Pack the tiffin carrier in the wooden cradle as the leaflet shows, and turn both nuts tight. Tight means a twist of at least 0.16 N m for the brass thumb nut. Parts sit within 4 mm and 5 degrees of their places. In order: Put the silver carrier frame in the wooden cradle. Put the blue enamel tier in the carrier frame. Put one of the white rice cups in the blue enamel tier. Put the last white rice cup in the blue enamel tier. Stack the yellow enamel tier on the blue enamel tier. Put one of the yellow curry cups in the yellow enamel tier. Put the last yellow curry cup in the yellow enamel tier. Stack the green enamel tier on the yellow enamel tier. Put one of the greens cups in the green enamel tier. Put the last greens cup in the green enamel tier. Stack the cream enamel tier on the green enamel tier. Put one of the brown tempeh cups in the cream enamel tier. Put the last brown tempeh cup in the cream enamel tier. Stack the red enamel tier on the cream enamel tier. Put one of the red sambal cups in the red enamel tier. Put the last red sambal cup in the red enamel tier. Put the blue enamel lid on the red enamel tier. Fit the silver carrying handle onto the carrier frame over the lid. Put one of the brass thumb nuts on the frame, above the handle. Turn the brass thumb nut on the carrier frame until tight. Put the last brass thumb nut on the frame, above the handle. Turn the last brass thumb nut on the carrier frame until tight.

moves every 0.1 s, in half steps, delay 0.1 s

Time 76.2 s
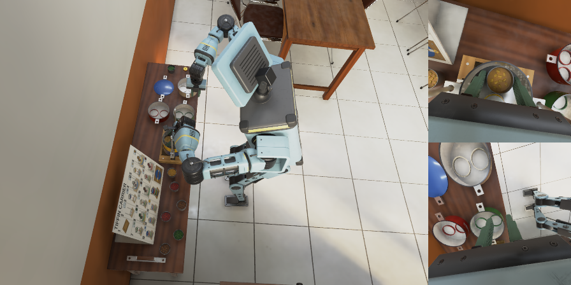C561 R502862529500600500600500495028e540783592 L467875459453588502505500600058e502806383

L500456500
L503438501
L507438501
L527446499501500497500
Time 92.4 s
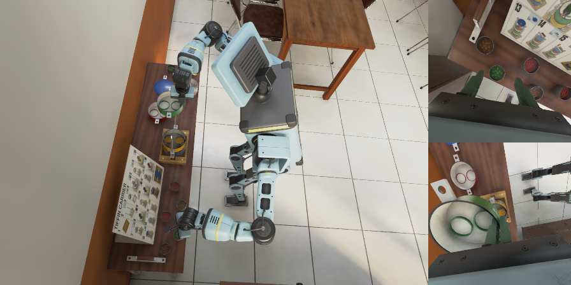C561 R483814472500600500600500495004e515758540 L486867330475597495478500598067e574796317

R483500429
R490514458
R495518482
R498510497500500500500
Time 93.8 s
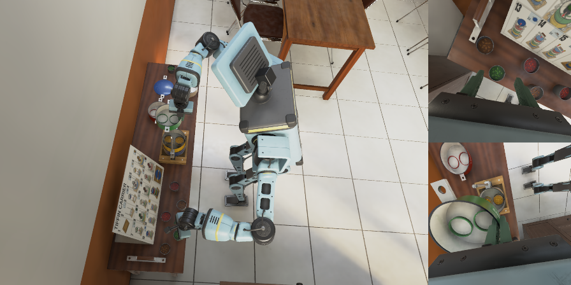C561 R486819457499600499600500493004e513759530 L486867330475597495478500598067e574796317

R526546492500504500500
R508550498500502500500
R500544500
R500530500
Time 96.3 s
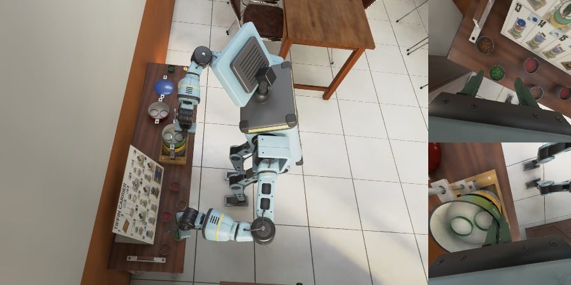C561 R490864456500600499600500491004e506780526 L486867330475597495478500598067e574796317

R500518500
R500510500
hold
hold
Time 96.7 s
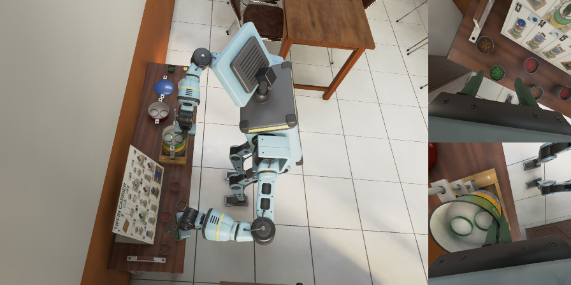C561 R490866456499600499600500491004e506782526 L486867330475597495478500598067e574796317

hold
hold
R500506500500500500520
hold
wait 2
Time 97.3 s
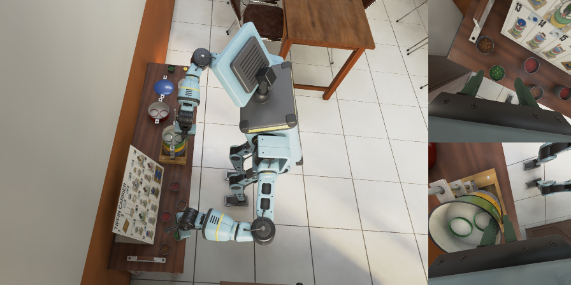C561 R490867456500600499600500491024e506782526 L486867330475597495478500598067e574796317

R500480500
R500448500
R507430501500498500500e509456511
R519438501503494501500e510454506
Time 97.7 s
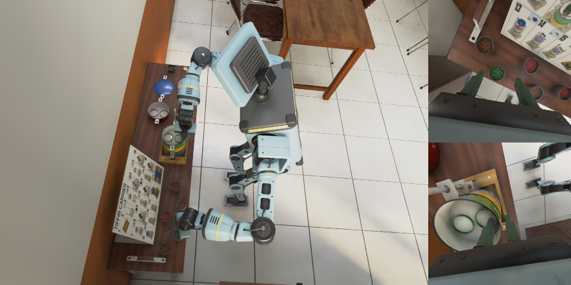C561 R490859456499600499600501491024e507777527 L486867330475597495478500598067e574796317

R536458514504486500500
R551484538506478499500
R548506565506476499500
R527522588507474501500e509494564
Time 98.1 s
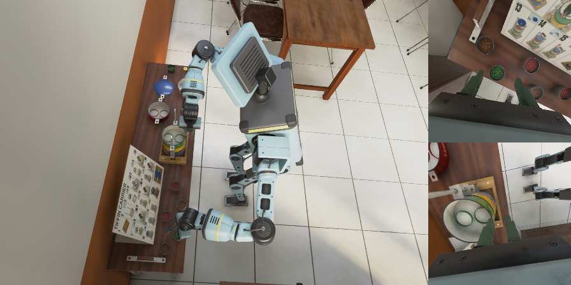C561 R499853463499600503600501505024e509772534 L486867330475597495478500598067e574796317

R509530601507474501500e513500575
R502532605507476501500e516506581
R499532604506478499540e519510579
R495528604506478499540e525508580
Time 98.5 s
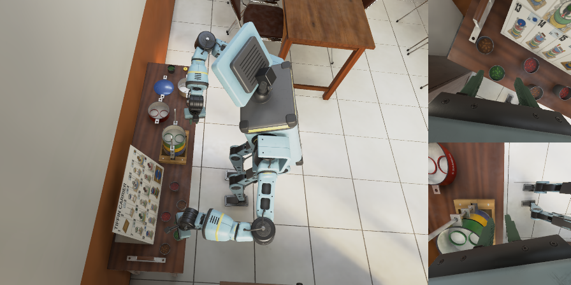C561 R501859483498600507598501522024e512772551 L486867330475597495478500598067e574796317

R489526603505478502540e529508576
R484524601506480503526
R478520602506478503500
R470518602506472503500
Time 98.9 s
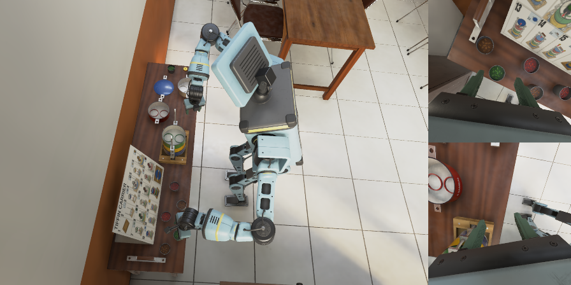C561 R498864506495599511593501537067e519775568 L486867330475597495478500598067e574796317

R467516599506470503500
R462514600506474503500e546524566
R460514599506476503500e549536566
R460514599506476503500e552538563
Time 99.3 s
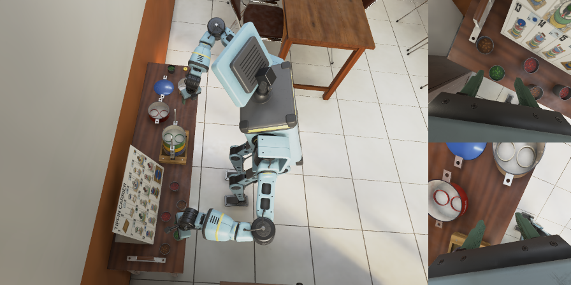C561 R490867528490599513583501556067e530780583 L486867330475597495478500598067e574796317

R460514599506476503500
R459510597505476504500e549528546
R459512597505476504500e545528539
R460514599506476506500
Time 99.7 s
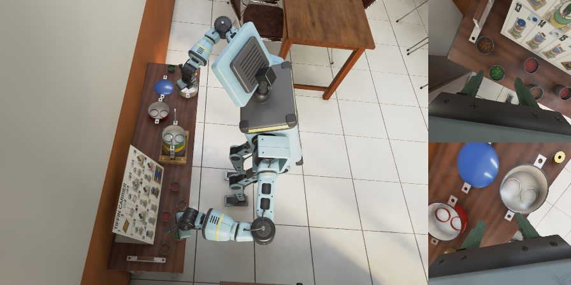C561 R482871550485598515571500570067e540787593 L486867330475597495478500598067e574796317

R459512597504476507500
R460514599503476505500
R459514597503476505500
R459512597504476507500e518508511
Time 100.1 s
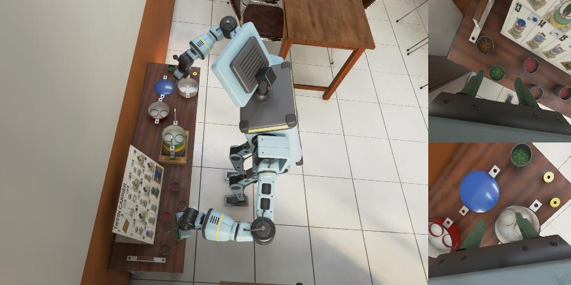C561 R473874572479597515558500582067e547790598 L486867330475597495478500598067e574796317

R459512597504476507500e507506505
R459512597503476505500
R463516588503476505500
R466520574504476507500
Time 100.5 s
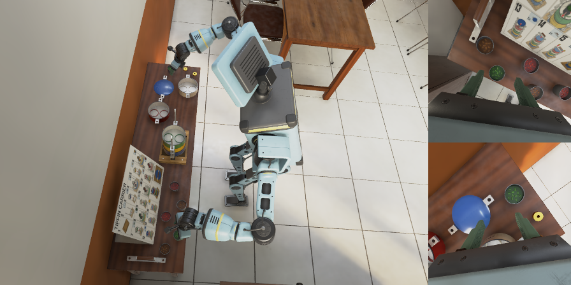C561 R463877595472595512540500592067e548792599 L486867330475597495478500598067e574796317

R475524553503480505500
R486528531500486504500
R492524514
R498512505501498502500
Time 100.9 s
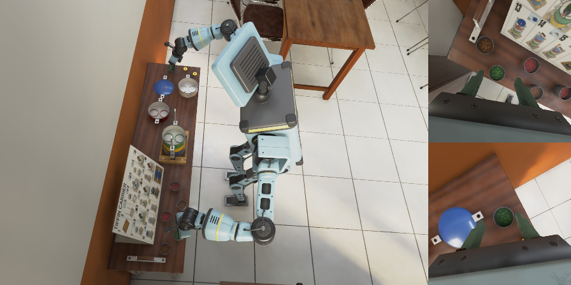C561 R460882604468594510530501595067e547796598 L486867330475597495478500598067e574796317

hold
hold
hold
hold
hold
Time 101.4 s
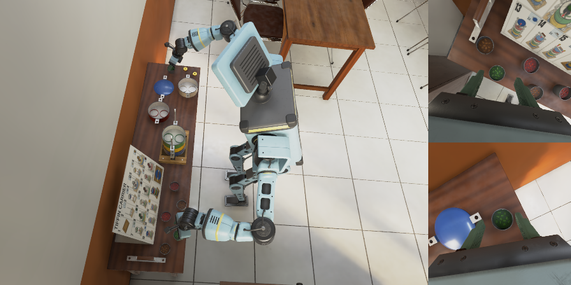C561 R460883604467594510530500595067e547796598 L486867330475597495478500598067e574796317

hold
R502520503
R504538507
R503542505
R500532500e486508492
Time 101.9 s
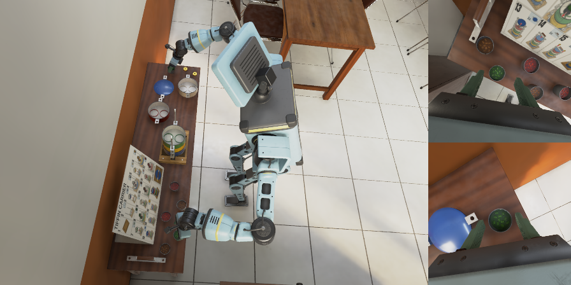C561 R460889605467594510530500595067e546799597 L486867330475597495478500598067e574796317

R500518500
R500506500
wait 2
R500500500500500500479
hold
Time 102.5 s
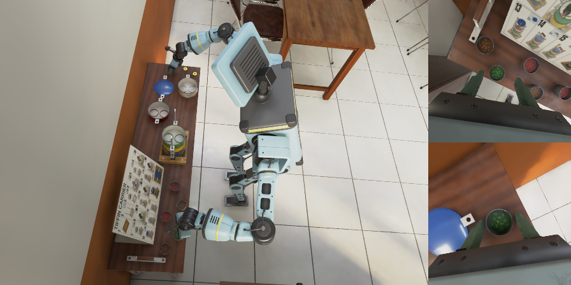C561 R460891605467594510530500595067e544800596 L486867330475597495478500598067e574796317

hold
hold
hold
hold
hold
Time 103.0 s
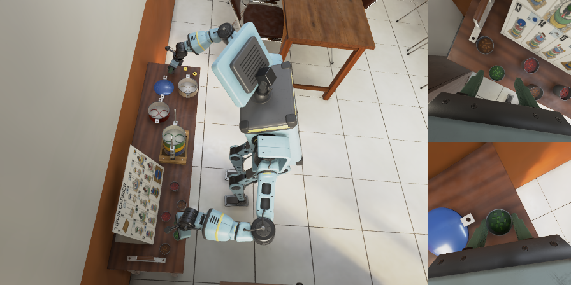C561 R460891605467594510530500595050e544800596 L486867330475597495478500598067e574796317

hold
R500498500
R500486500
R501470497
R501456486
R503450469
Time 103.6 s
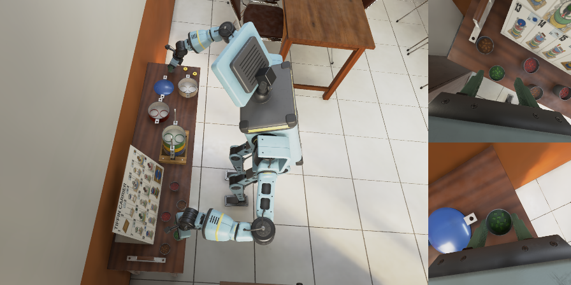C561 R460886603467594510530500595050e546797598 L486867330475597495478500598067e574796317

R503448441502496499500
R504452415502494499500
R504456401e493472495
R503458400500496500500e489474493
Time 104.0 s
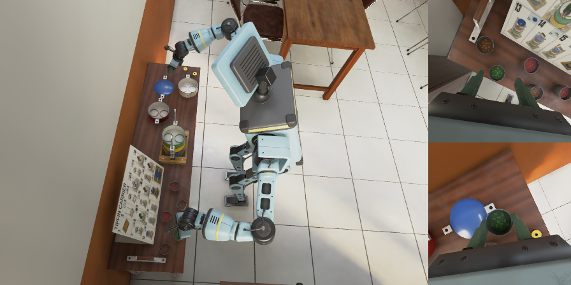C561 R461874584467594510527500596050e547791598 L486867330475597495478500598067e574796317

R503460400499494498500e481476488
R506462400499496498500e478482485
R505458399500496500500e473480481
R506462400500496500500e467474475
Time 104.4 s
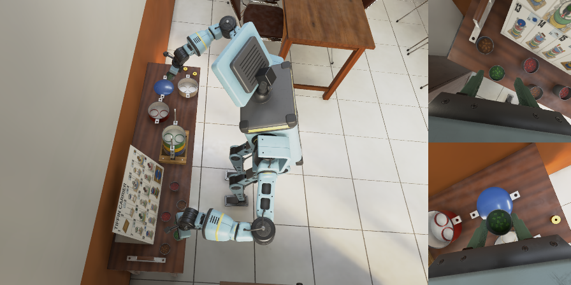C561 R462866565467594508524500597050e543787595 L486867330475597495478500598067e574796317

R503458400500494500500
R506460400
R506462400500496500500
R506460400500496500500
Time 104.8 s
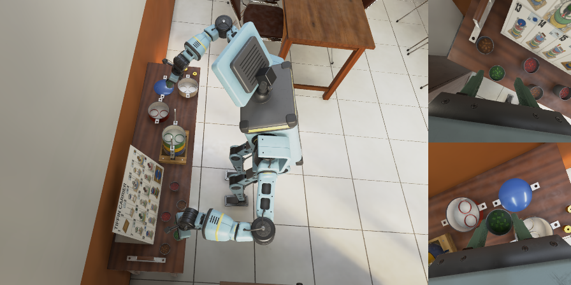C561 R462858542466594507521500598050e535782588 L486867330475597495478500598067e574796317

R505460399500494500500e457472453
R503460400e455470445
R504460401500496500500e458472443
R504460401500496500500e459474440
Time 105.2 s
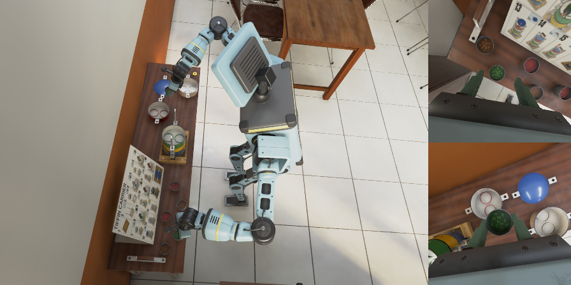C561 R463849520466594506518500598050e525776577 L486867330475597495478500598067e574796317

R503458400499494498500e463472434
R503462400e464476433
R506460400500496500500e467474426
R503458400499496503500
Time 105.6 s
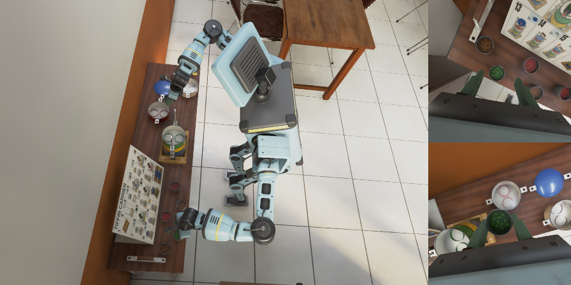C561 R464839495466594505514500599050e517770562 L486867330475597495478500598067e574796317

R505462399500494500500
R503460400500494500500
R505466399500494500500e483480418
R505478399500492500500
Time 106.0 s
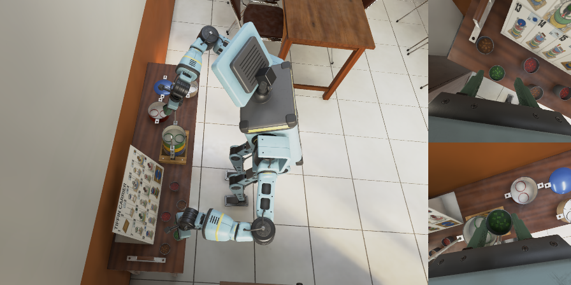C561 R465832476466594504510500599050e512766544 L486867330475597495478500598067e574796317

R503510404
R501546417498494501500
R502574446
R501586474498496501500e487542473
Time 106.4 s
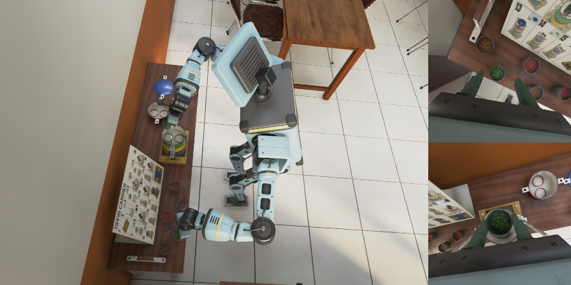C561 R465840458466594502506500600050e508771529 L486867330475597495478500598067e574796317

R501572493e491532489
R499548498500498500500e494524494
R500524500500498500500e497512499
hold
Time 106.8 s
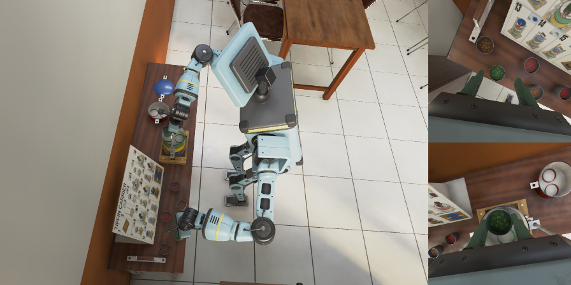C561 R465851457466594501504500600050e507777526 L486867330475597495478500598067e574796317

hold
hold
hold
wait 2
R501516502
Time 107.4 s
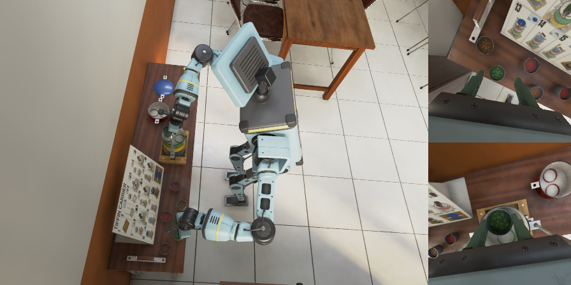C561 R465851457466594501504500600050e507777527 L486867330475597495478500598067e574796317

R504534502
R503542501
R500540500
R500532500
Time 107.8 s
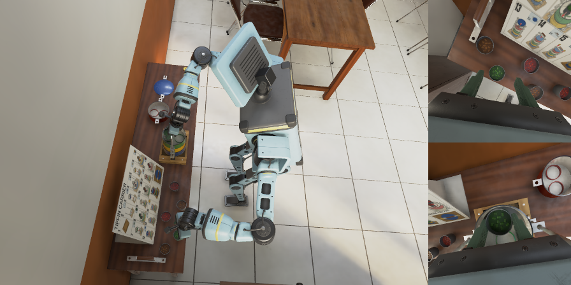C561 R466860458466594501504500600050e506781526 L486867330475597495478500598067e574796317

R500524500
R500520500
R500518500
hold
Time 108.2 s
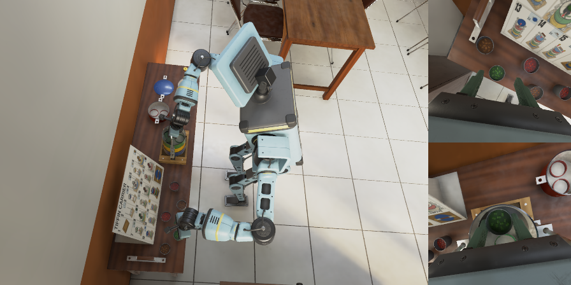C561 R466864458466594501504500600050e506784526 L486867330475597495478500598067e574796317

hold
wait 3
R500504500502500499510
R500504500502500499507
hold
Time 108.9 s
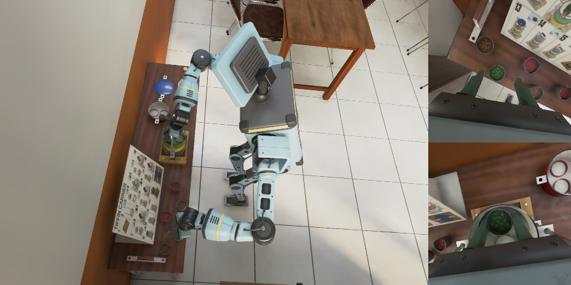C561 R466864458466594502504500600060e505785525 L486867330475597495478500598067e574796317

hold
R500484500 L500510500
R500456500e505470504 L500528500
R509442500e507460508 L500546500
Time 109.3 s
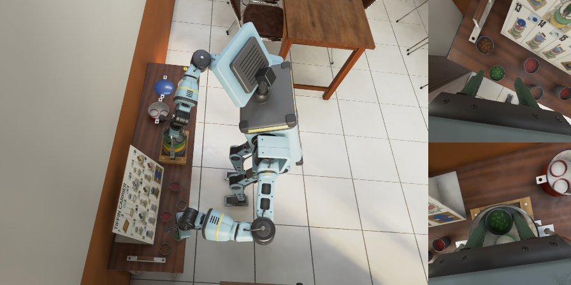C561 R466862458466594502504500600057e506782526 L486869330475597495478500598067e573796317

R523448501500504500500e507464508 L500556500
R545464502501514497500e507470508 L500556500
R567474501499524494500e506472499 L500540500498498501500
R581486516499528494500 L503524501
